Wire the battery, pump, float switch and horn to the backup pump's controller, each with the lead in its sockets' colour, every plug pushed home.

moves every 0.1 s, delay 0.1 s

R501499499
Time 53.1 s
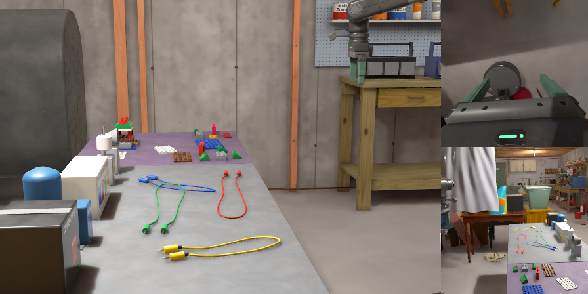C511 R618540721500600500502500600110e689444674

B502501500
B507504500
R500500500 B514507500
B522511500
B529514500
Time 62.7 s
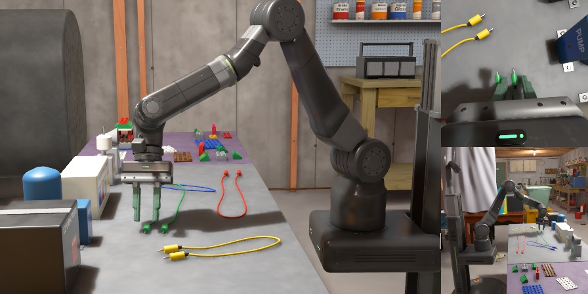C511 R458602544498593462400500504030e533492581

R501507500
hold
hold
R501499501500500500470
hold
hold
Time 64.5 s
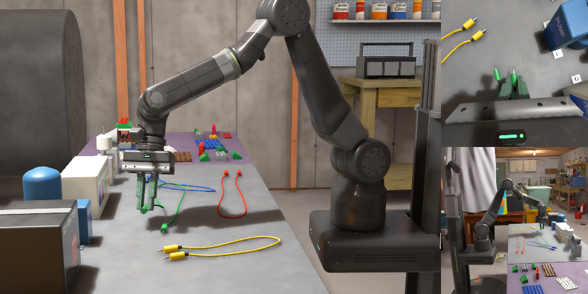C511 R457594552490593463403500525012e539487586

R495487525500519500500
R495491526500519500500
R495494527500519500500
R495496528500519500500
R496498529501519500500
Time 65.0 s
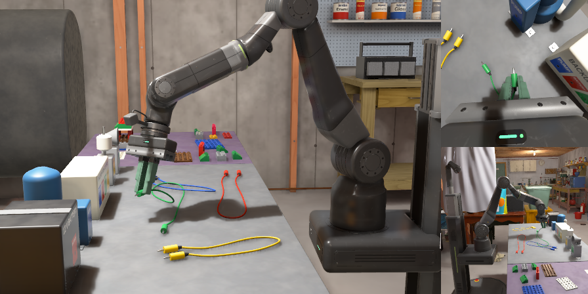C511 R454590564480593468416500554012e543484590

R495499528501519501500
R495500529500519501500
R495501529500519500500
R495501528500519500500
R494501528500519500500
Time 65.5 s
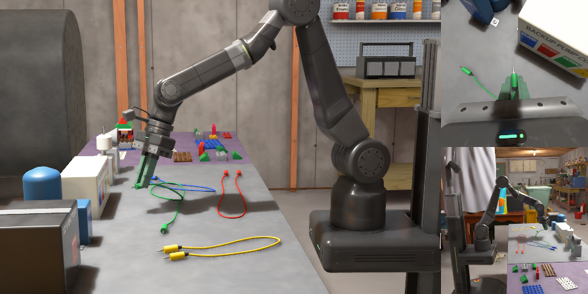C511 R451590580470593477440500580013e545482594

R493502528500519500500
R490504527501519500500
R487505524501519500500
R484506521500519500500
R482507517500519501500
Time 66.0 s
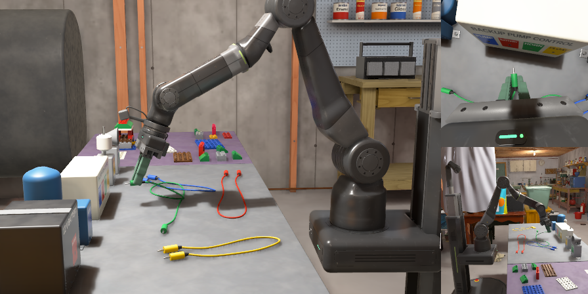C511 R445592593464593490472500596013e543483596

R482507510500516501500
R485506504500512501500
R491504501500507500500
R496501500
R499500500
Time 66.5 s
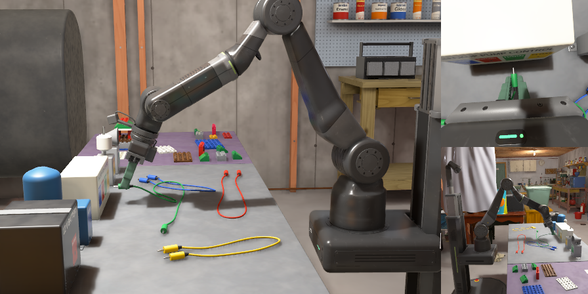C511 R438596597462593498494500600013e536487595

hold
hold
R501499500
hold
hold
R501499499
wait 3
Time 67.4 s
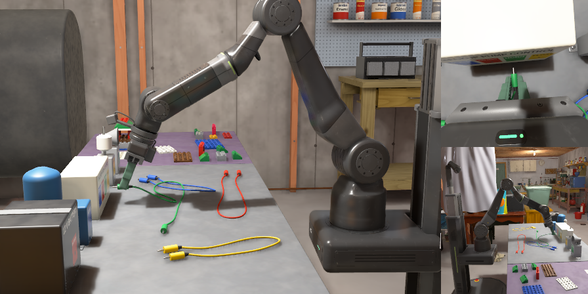C511 R437596597462593498494500600013e535488595

R499499502
R497499503
R496500503
R496500501
R495499500
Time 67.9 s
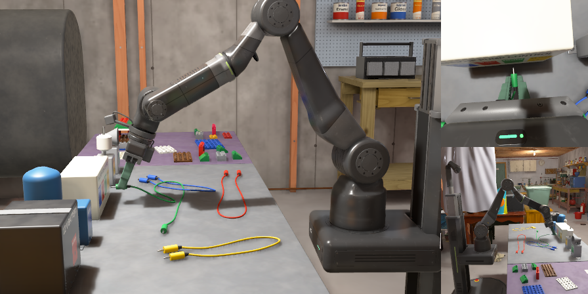C511 R436596598463593498494500600013e534488595

R493498499
R492499499
R492500499
R493499500
R491499499
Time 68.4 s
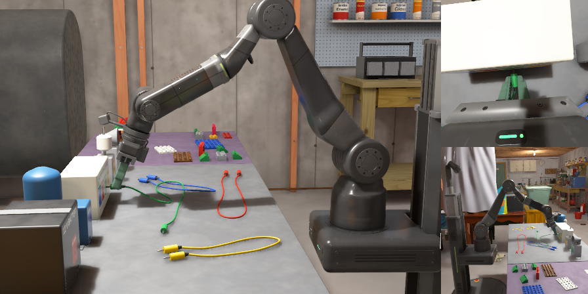C511 R432596598463593498494500600013e531490595

R491499498500500502500
R491499498
R490499498500499503500
R491499498499499503500
hold
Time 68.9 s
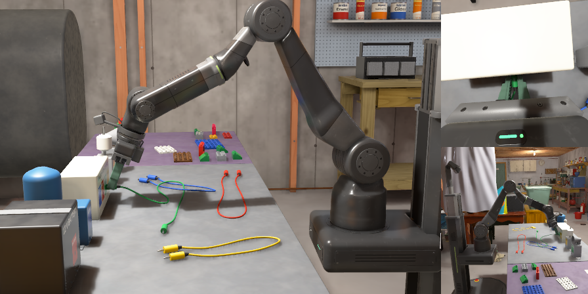C511 R429596598462593498494499600013e529492595

R492499498
hold
hold
R498499498500500502500
R502498499500500500500
R503498499
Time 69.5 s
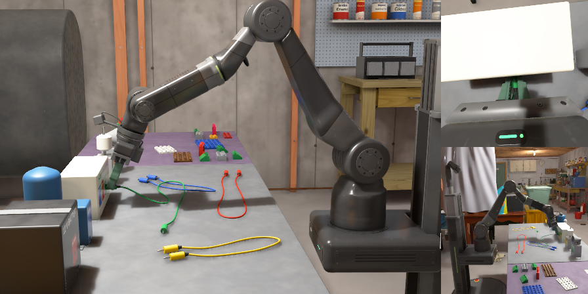C511 R429596598462593499494499600013e529492595

hold
hold
R502498500500500500500
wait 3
R502498500500500500517
hold
hold
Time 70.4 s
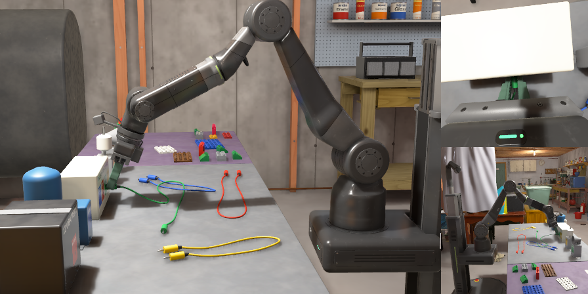C511 R429596598462593499495499600012e529491595

hold
hold
hold
R502498500
R508491501499499500500
R513484505499501500500
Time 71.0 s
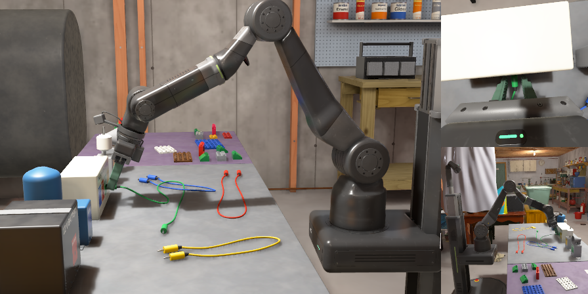C511 R430595598463593499494499600029e530491595

R518480515500507500500
R519482527501511500500
R517487540500514500500
R514493548500515500500
R512499551500515500500
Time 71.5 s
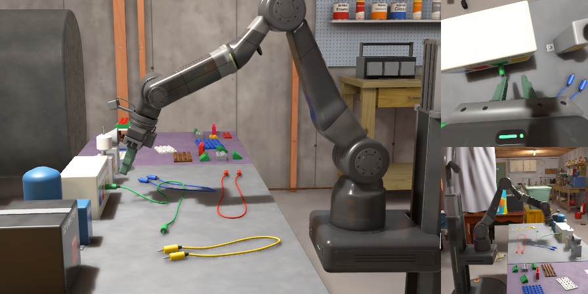C511 R439587611463593504511500599029e540485601

R510502551500514500500
R509505551500514500500
R509507549501515500500
R508509543501515500500
R507510533500514500500
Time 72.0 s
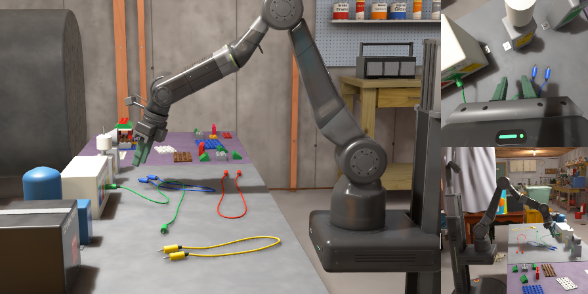C511 R443589635465593513535500594029e539485608

R505510523500513500500
R504508514501511500500
R502505508
R501502503
hold
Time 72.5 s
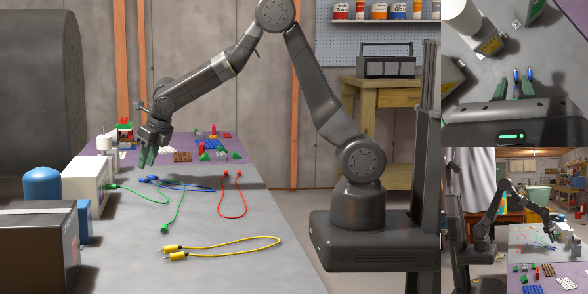C511 R446594647468593520553499585029e536487611

hold
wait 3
R500499500
hold
hold
R500506500
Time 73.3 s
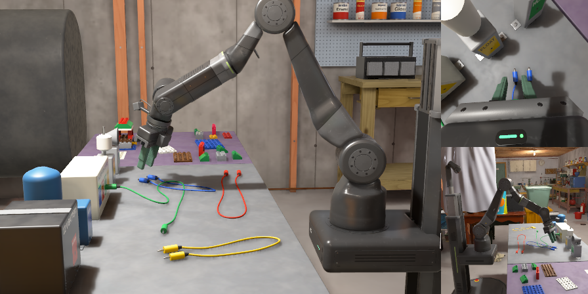C511 R445594647468593520553499585029e536487611

R499512501
R498515502499499500500
R499514502
R500514501500499501500
R500514500
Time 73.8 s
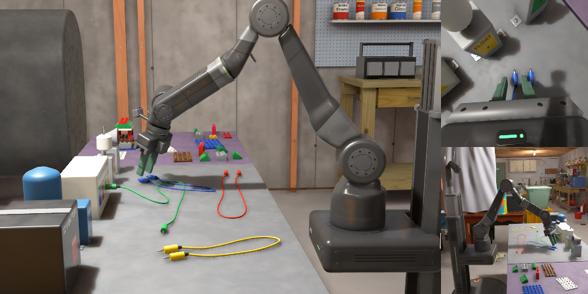C511 R444600648468593519552500585029e532489612

R501511500500499500500
R501507500
R501503500
hold
hold
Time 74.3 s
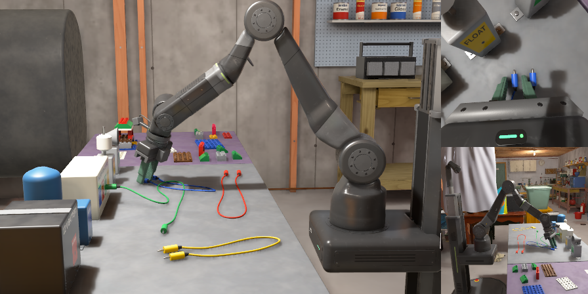C511 R444605648468593519551500586029e530491613

R501499500500500500470
hold
hold
hold
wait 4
R501493497
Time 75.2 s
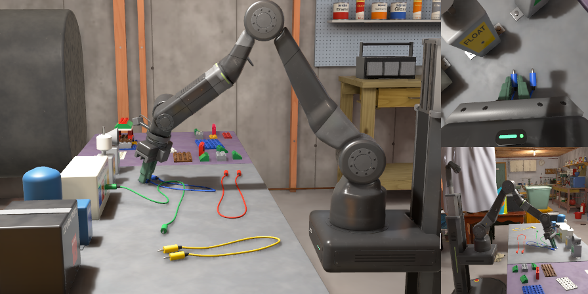C511 R444605648468593519551500586013e530491613

R501486494
R501476489500496500500
R501471483500493500500
R502470472500491500500
R503473461500491500500
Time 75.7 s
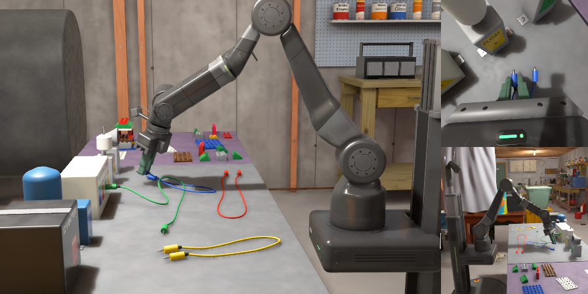C511 R444597644467593517546500589013e535487611

R504481453500491500500
R504490449500491500500
R504497448500491500500
R504500448500491500500
R504501448499491500500
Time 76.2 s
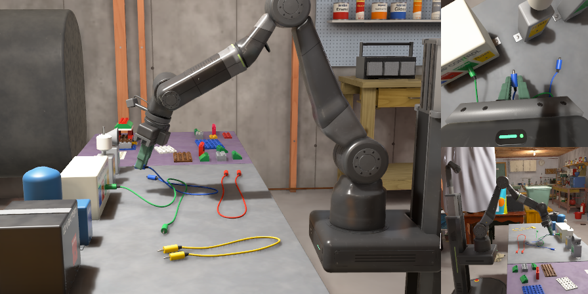C511 R446588619464593512531499595013e543483602

R504502448499491500500
R504502448499491500500
R503502448500491500500
R500504449500491500500
R495506451499491500500
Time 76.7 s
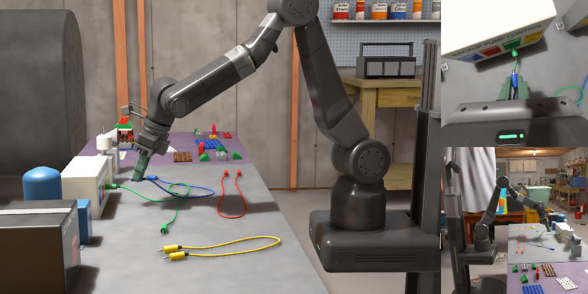C511 R447590591463593506515499599013e544483592

R488508460499491500500
R483509471500491500500
R483508484500491500500
R486506493499492501500
R491504499499495501500
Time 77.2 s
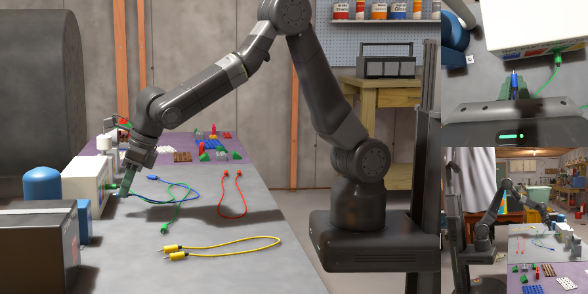C511 R440594572463593500498499600012e537488584

R495501500
hold
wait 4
R501500501
hold
R501499501
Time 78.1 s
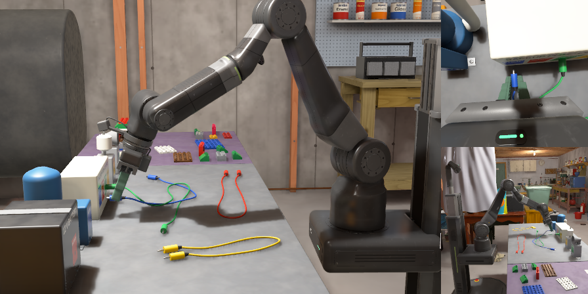C511 R437596572462593498494500600012e535490584

hold
hold
R498499501
R494500501
R492500501
R492499500
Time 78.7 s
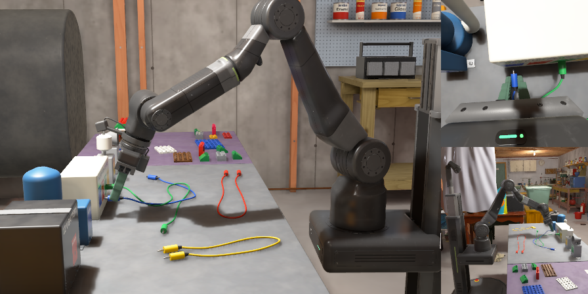C511 R435596572462593498494500600012e534490584

R493498500
R493499500
R492499500500499501500
R491499500500500502500
R491499500500500503500
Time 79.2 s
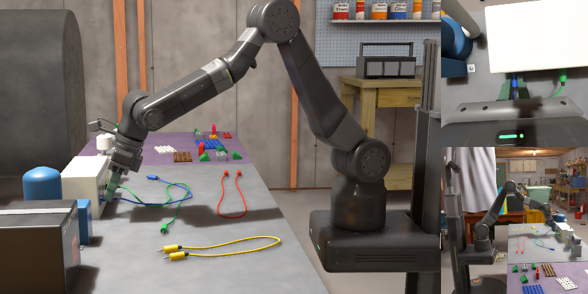C511 R432596572463593498493500600012e531492584

R492499500
R492498500
R492498500499500503500
hold
hold
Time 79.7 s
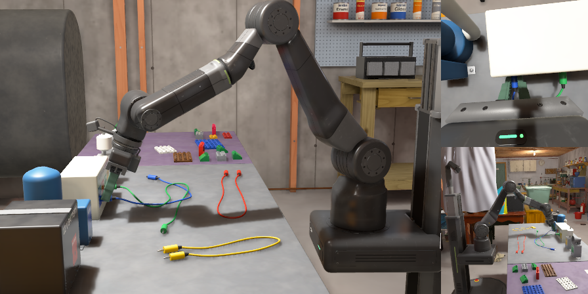C511 R431596572462593497493500600013e530493584

R498499500500500501500
R502499501500500500500
hold
R502499501
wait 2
R502499501500500500517
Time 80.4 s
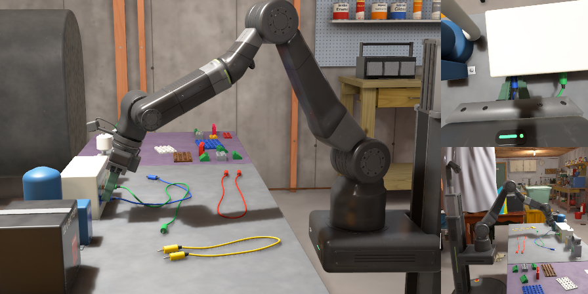C511 R431596572462593497493500600012e531492584

hold
hold
hold
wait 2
R503495501
R508489502
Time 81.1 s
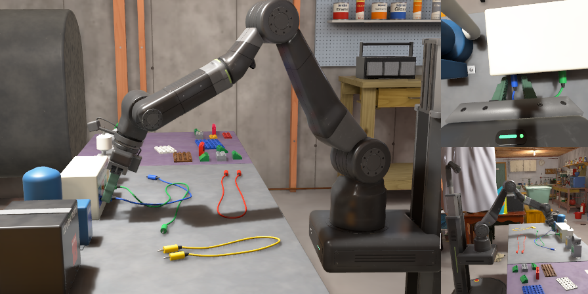C511 R431596572462593497493500600029e531492584

R513483508500502500500
R517480518500506500500
R517481530500509500500
R516486542500509500500
R512493550500509500500
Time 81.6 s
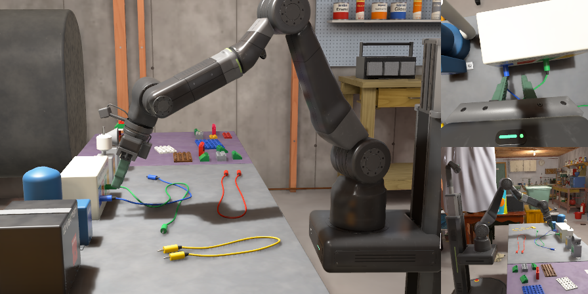C511 R438588579462593500501500600029e539486588

R510498553500509500500
R508500553501510500500
R508501553501510500500
R508501552500509500500
R508501553500509500500
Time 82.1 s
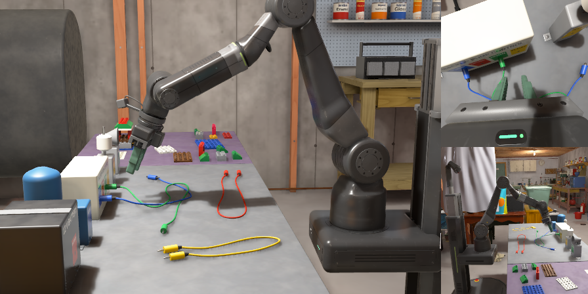C511 R443587607463593507518500598029e543483598

R508501553500510500500
R508501552500510500500
R508502552501509500500
R508504552501509500500
R507507548500509500500
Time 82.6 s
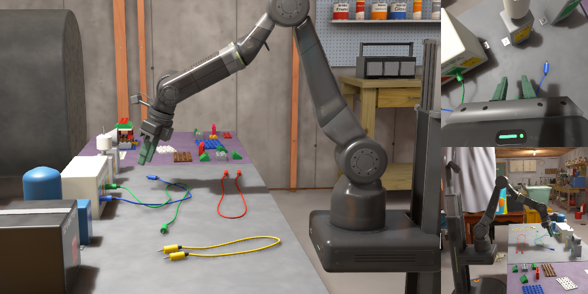C511 R447588635465593513535500594029e543483608

R506509541500510500500
R506509531501510500500
R505509521501509500500
R503507513500507500500
R501505506
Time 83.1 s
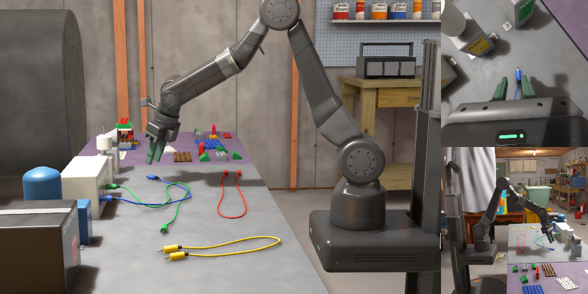C511 R450593655468593519552500586029e539486615

R501502502
R501500500501500500500
R501499500
hold
hold
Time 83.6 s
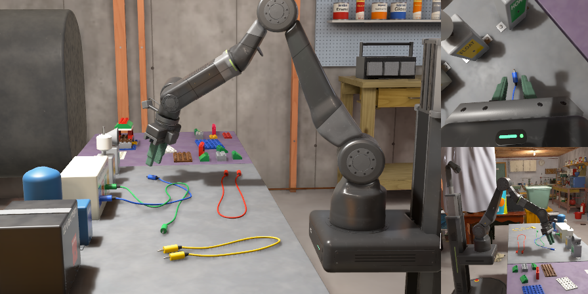C511 R450594656468593520553500585029e538486615

hold
hold
R501499499
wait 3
R500506500500499500500
R500512500500498500500
R500515500500497500500
R500514500500497500500
R500514500500497500500
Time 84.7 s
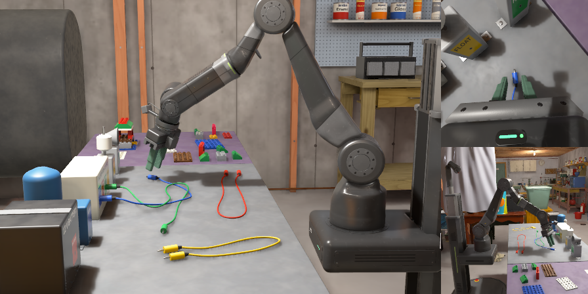C511 R450598656468593519551500586029e536487616

R500514500500497500500
R501511500
R501507500
R501503500
hold
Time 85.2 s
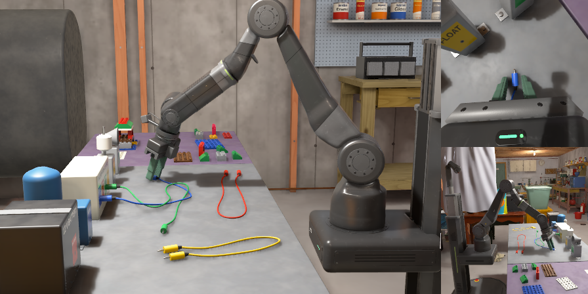C511 R450605656467593518548500588029e532490617

hold
R501499500500500501470
hold
R501499499500500500500
hold
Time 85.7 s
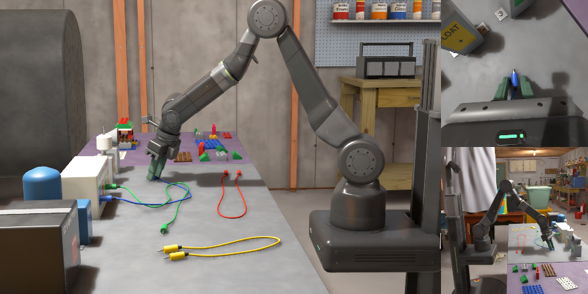C511 R450605656467593518548500588014e532490617

hold
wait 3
R501493498
R501485496
R504475493500498500500
R509469491500496500500
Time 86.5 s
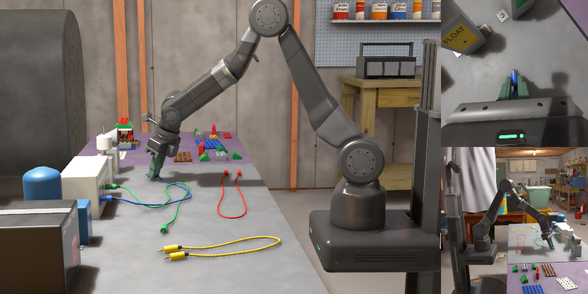C511 R450603656467593518548500588012e534489616

R523466492500495500500
R536469494500495500500
R546478498500496500500
R551489500500496500500
R550496494500495499500
